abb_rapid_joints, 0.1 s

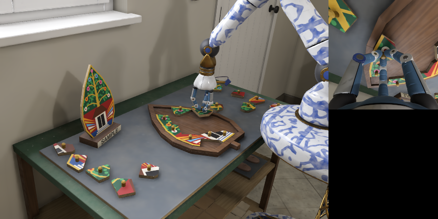R joints 4 38 15 111 -17 33 -81, 487 65 65, -1 0 -100, -23 97 0, 7, tips 0 -11 147, 10 5 147, -10 6 147. Torso joints 508. Base. Camera -149 1094 653, 56 -69 -45, -75 -65 6
MoveAbsJ [3.6,38.4,14.9,111.2,-16.8,32.8,-80.8], vmax, fine, tool0;
g_MoveTo 6.8;
Set_thumb [0.0,-11.0,146.6];
Set_index [10.1,5.4,146.9];
Set_middle [-10.3,5.9,146.6];
Set_torso [508.1];
Set_base [0.0,0.0,0.0];

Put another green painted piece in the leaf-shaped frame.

MoveAbsJ [3.2,39.5,14.5,111.1,-17.2,31.8,-80.5], vmax, fine, tool0;
g_MoveTo 0.0;
Set_thumb [0.0,-2.2,142.2];
Set_index [-1.1,-2.2,139.9];
Set_middle [1.4,-0.9,139.9];
Set_base [0.2,-0.1,0.0];
